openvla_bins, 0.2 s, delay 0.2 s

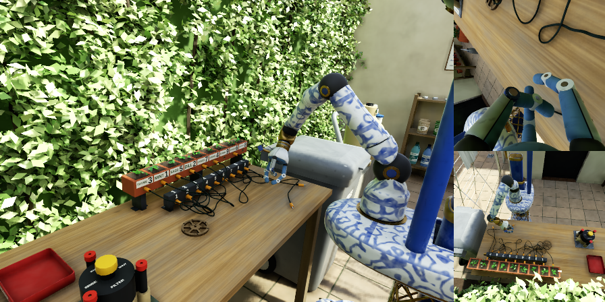R 184 125 1217, -40 88 -24, 43 42 80, 24, tips 0 29 102, 13 8 146, -14 8 146. Base. Camera 602, 4 -95 -32

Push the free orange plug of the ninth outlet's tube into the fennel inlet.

156 139 131 131 87 115 44 128 128 128 128 128 128 128 128 128 128 128 128
